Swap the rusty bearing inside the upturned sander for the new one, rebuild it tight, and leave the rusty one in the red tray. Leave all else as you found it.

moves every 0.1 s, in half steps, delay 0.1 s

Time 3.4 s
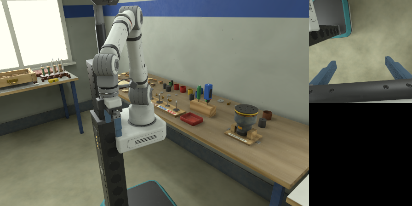C523 R459599424500600500546500411110e474508510

hold
hold
hold
hold
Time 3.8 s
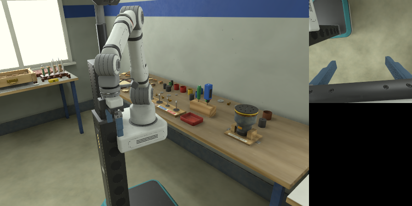C523 R459599424500600500546500411110e474508510

hold
R517500513500504500460 B500500500
R539502531500508500460
R566502553500514500460
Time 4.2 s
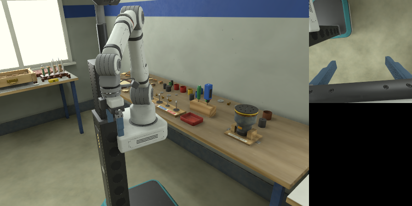C523 R461600426500600500544500410108e475507513

R584504570500520500460
R597504580500522500467
R602506584500522500500
R602506584501522497500
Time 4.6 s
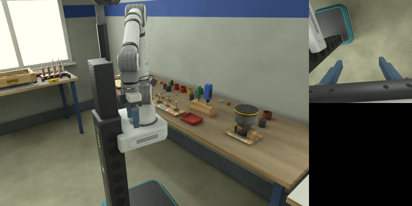C523 R480600441499600500530500405072e478505529

R602506584501524497500
R602504584502524499500
R604504584502524499500
R604506584501524497500
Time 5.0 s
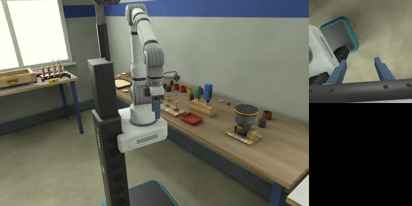C523 R502602459499600500513500401062e474506541

R602506584501524497500
R601504587501522497500
R600504590501524497500
R595506594502524499500
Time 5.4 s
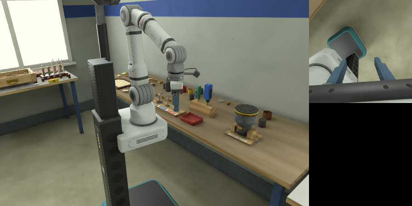C523 R524603477499600499496499400062e469506542

R591506599502526499500
R584506604501526497500
R578504610501526497500
R569504616501526497500
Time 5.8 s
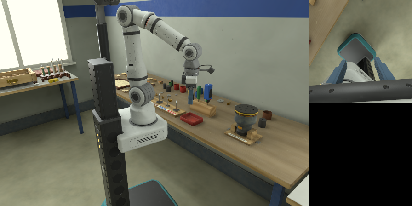C523 R542604498499600499477499403062e468506537

R561506618504528499500
R553506624504528499500
R545506626502528499500
R539506628502528499500
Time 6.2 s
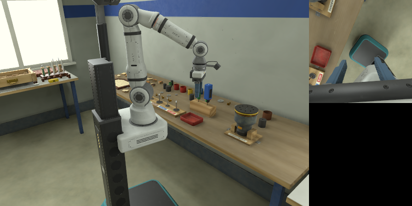C523 R555605524499600499458499409062e472505533

R536506630502526499500
R532506631502526499500
R532506631502528499500
R533506633504528499500
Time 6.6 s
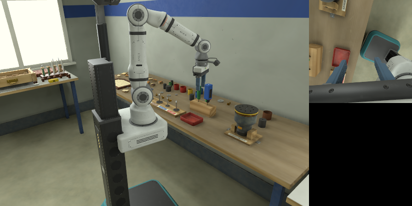C523 R562607551500600499440499420062e483505534

R534506632504528499500
R534506630502526499500
R538506629502524499500
R546508628502520499500
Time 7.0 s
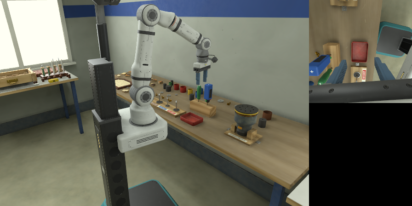C523 R569608579500600499426499433062e497507543

R554508623502514499500
R561508616502508499500
R563508605
R552508581
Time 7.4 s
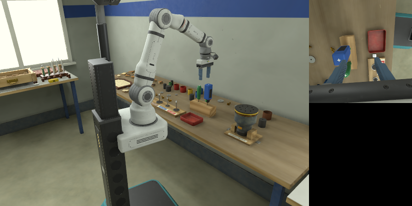C523 R580610604500600499420500440062e512514557

R538506552
R520502525
R507500508
hold
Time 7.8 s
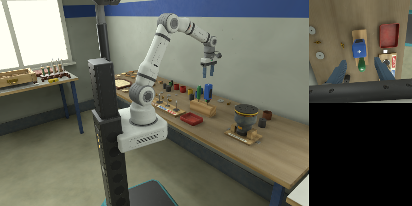C523 R587611614500600500420500440062e517518562

hold
R503518497
R504540492
R507570491
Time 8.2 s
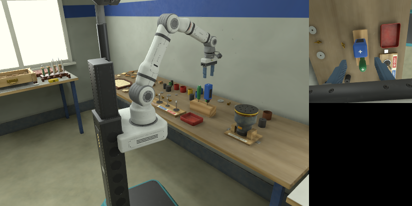C523 R587614613501600500420500440062e518519562

R507592491501498502500
R504604494
R501600497500500500500
R500578500
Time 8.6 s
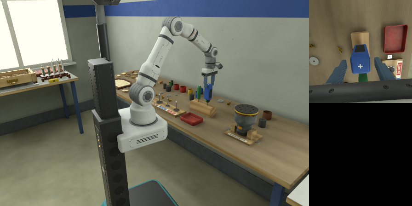C523 R589633612499600500420500440062e526524567

R500552500
R500526500
hold
hold
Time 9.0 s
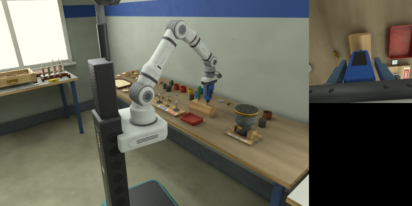C523 R589643612500600500420500440062e529527569

R500498500500500500460
R500500500500500500460
R500500500500500500460
hold
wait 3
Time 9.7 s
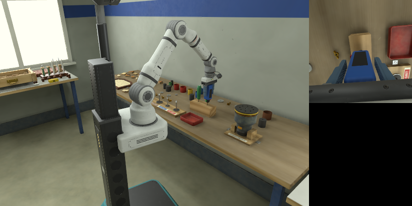C523 R589643612500600500420500440057e529527569

R499500498500500500460
R499500498500500500460
R500498500500500500490
R501498502500500500490
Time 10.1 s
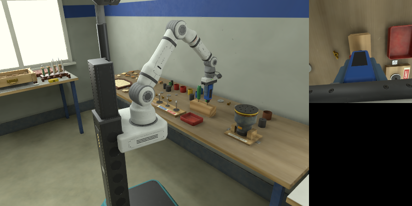C523 R588643612499600500420499440042e529527569

R501498502499500498490
hold
R500498500502500499500
hold
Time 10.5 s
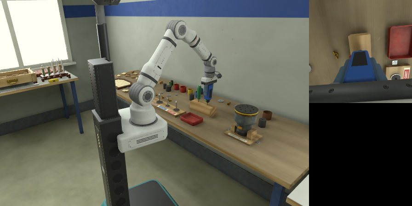C523 R588643612499600499420499440042e529527569

hold
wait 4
R501496502
hold
hold
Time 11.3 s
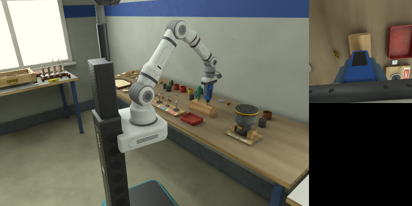C523 R588643612499600500420499440042e529527569

hold
R500476500
R500450500
R499414498
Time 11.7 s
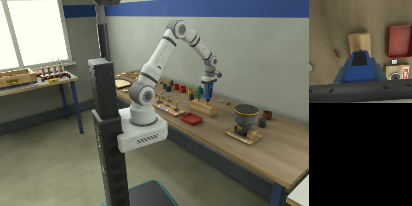C523 R589638612500600500420500440042e527525568

R497390499
R498372501
R497368499
R500368494
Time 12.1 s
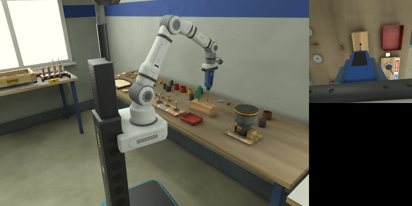C523 R589613612500600500420500440042e518518561

R499374485500504500500
R502398459500516500500
R504428427500528500500
R505462396500540500500
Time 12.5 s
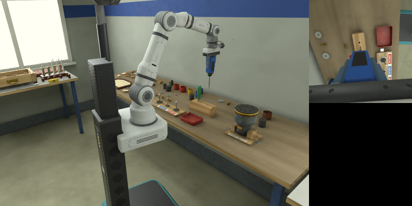C523 R589591603500600500414500449042e512513554

R506488379500548500500
R505502371500550500500
R506504368500550500500
R506504368498550501500
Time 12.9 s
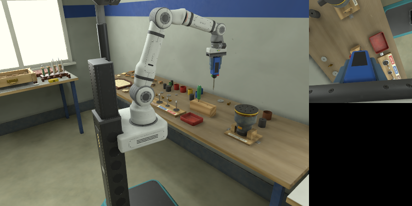C523 R590590576500600501401500483042e505509543

R507506370498550501500
R509520378500548500500
R511540388500542500500
R515572418498530501500
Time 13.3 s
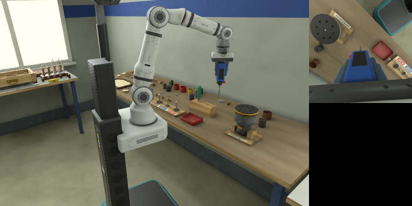C523 R591595550500600502402500518042e503508536

R519602451498518501500
R522618477
R517616490
R512592498
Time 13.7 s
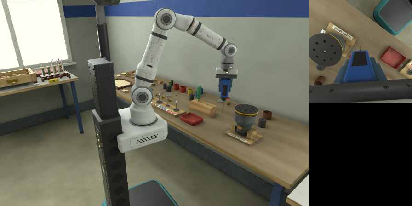C523 R595618543500600501403499526042e515512535

R508562499
R504528501
R502508499
hold
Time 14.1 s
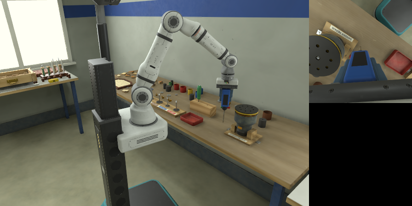C523 R596627543500600501403500526042e520514536

hold
R513496493
R524496485
R530496483
R528496488
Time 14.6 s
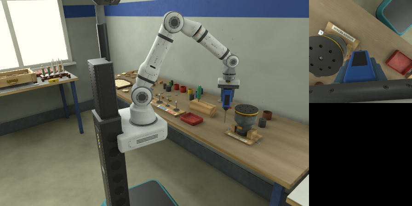C523 R600626541500600501403499526042e523516535

R523498492
R517498494
R511498496
hold
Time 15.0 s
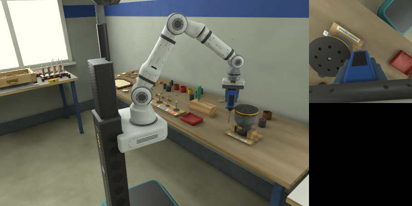C523 R604626539500600501403499526042e526517535

hold
hold
hold
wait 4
R486492503
